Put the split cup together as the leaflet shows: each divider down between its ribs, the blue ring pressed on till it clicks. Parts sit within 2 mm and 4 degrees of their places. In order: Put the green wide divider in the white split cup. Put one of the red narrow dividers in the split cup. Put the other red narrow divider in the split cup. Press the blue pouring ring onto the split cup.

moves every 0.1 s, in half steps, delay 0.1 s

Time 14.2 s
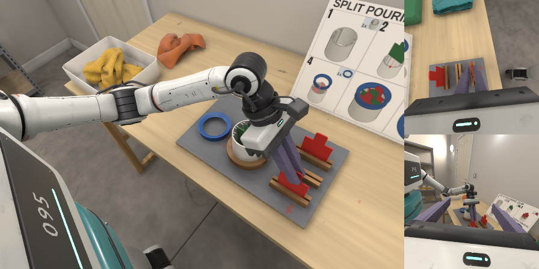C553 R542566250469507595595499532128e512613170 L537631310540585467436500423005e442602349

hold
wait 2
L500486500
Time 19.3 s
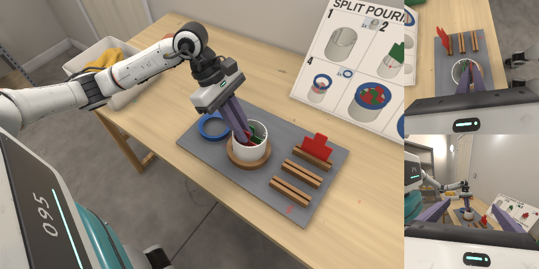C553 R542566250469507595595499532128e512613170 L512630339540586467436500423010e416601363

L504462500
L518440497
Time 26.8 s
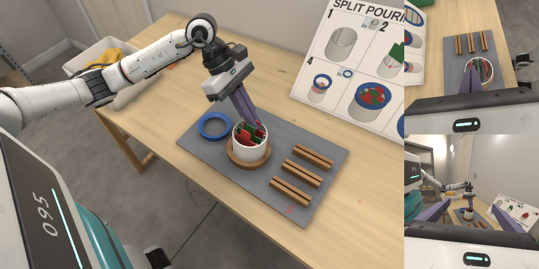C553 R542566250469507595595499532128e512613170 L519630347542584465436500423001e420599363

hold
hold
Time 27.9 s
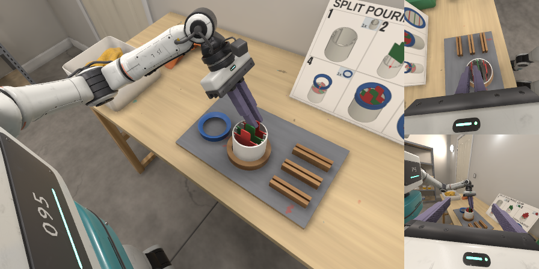C553 R542566250469507595595499532128e512613170 L519625347542584465436500423010e421598364

L477444516500490502540
L460472529502480504540
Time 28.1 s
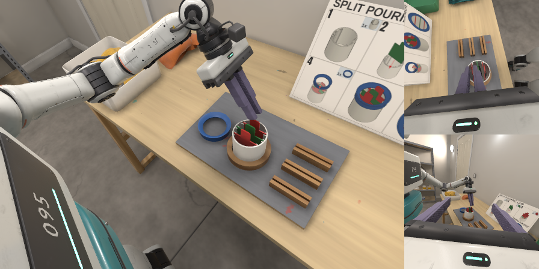C553 R542566250468507595595499532128e512613170 L517617348543584466438500422010e422596365

L444492538502474504540
L435504545502470506540
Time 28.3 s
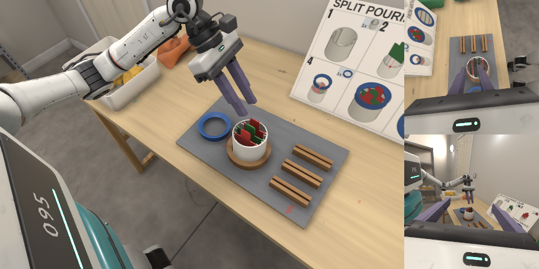C553 R542566250468507595595499532128e512613170 L512615352544585471445500417045e419595367

L433512547502468506540
L437516544502468506540
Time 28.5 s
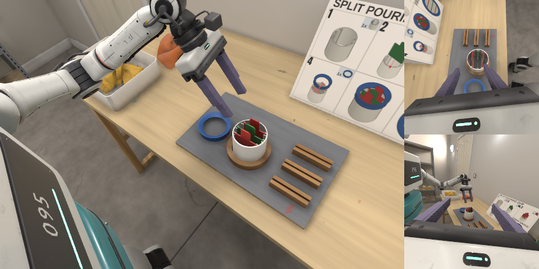C553 R542566250468507595595499532128e512613170 L505616357546586477455500411083e411595368

L446528538500472504532
L456542531500478504500e443510492
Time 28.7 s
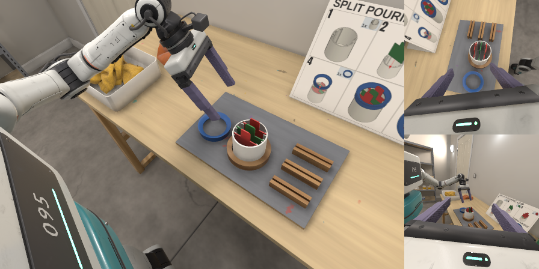C553 R542566250468507595595499532128e512613170 L498618362547587483466500406122e402595369

L471560520502488504500e457518485
L485572509
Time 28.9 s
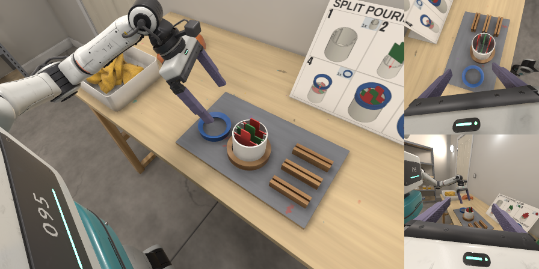C553 R542566250468507595595499532128e512613170 L494623365547587487473500404124e395596368

L492580505500500500500
L496578502
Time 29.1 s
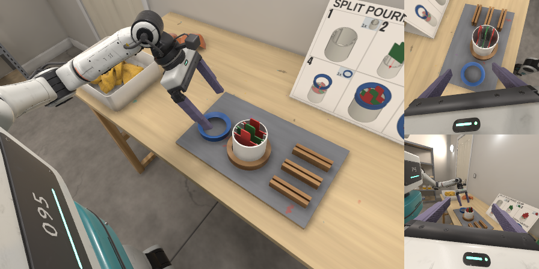C553 R542566250469507595595499532128e512613170 L493632365546588488474500404124e392598366

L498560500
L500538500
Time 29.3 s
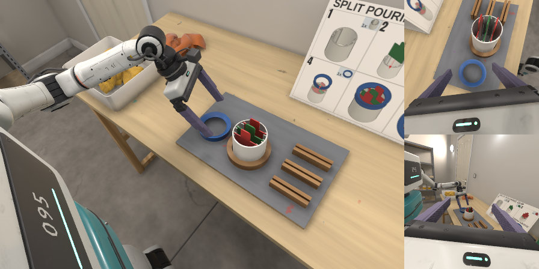C553 R542566250469507595595499532128e512613170 L492640366547588487474500404124e389600365

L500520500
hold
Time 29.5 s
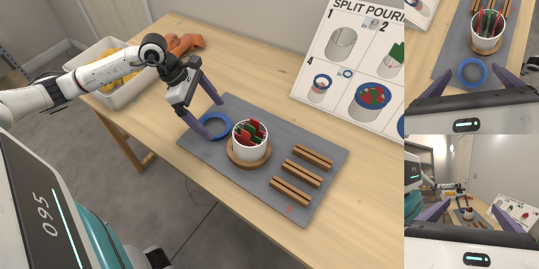C553 R542566250469507595595499532128e512613170 L492643366547588487474500404124e388601364

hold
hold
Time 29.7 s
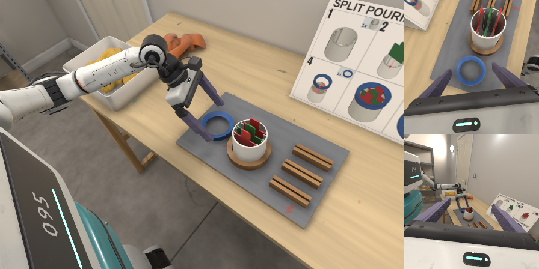C553 R542566250469507595595499532128e512613170 L492644366547588487474500404124e388601363

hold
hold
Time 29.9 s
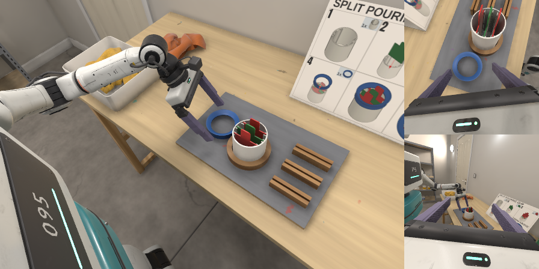C553 R542566250469507595595499532128e512613170 L492644366547588487474500404124e388601363

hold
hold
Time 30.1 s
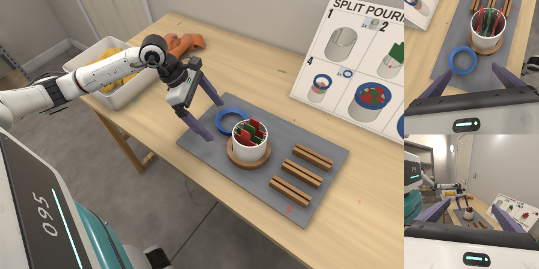C553 R542566250469507595595499532128e512613170 L492644366547588487474500404124e388601363

L510500503500508500500
L522500506500516500500
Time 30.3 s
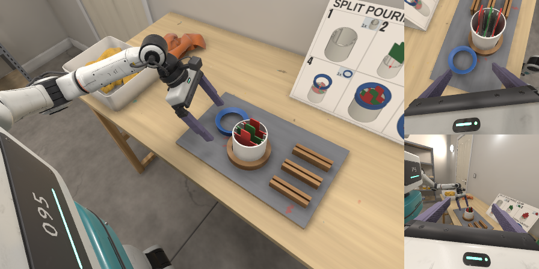C553 R542566250468507595595499532128e512613170 L492644366547588487473500404124e388601363

L533500508498526500500
L537500512498532498500
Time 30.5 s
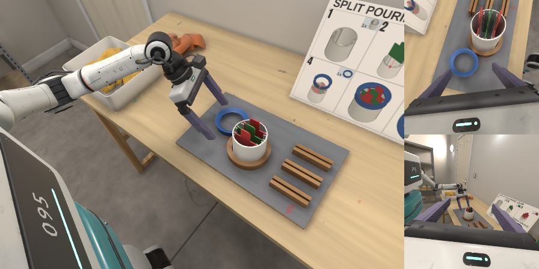C553 R542566250469507595595499532128e512613170 L495644367545588483466500406124e391601364

L539500511500534498500
L537504512500532498500
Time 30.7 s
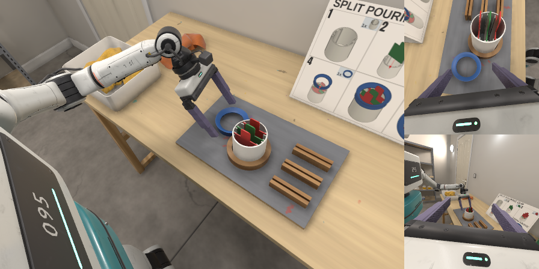C553 R542566250469507595595499532128e512613170 L500644368543587477454499411124e398601365

L529516508500522498500
L516530505500512498490
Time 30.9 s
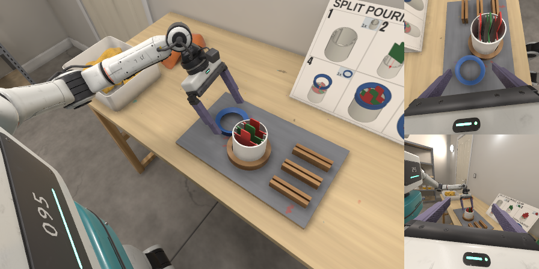C553 R542566250469507595595499532128e512613170 L503644369541587472444499417124e404600365

L506532504
L502530500
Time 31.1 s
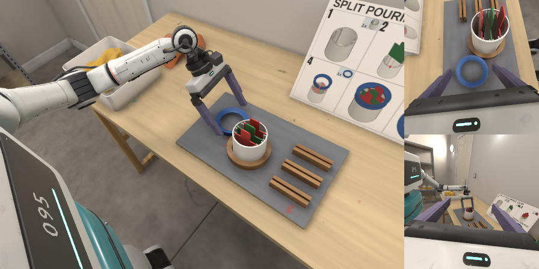C553 R542566250469507595595499532128e512613170 L505648369540586470441500419124e407601365

L500518500502500500500
hold
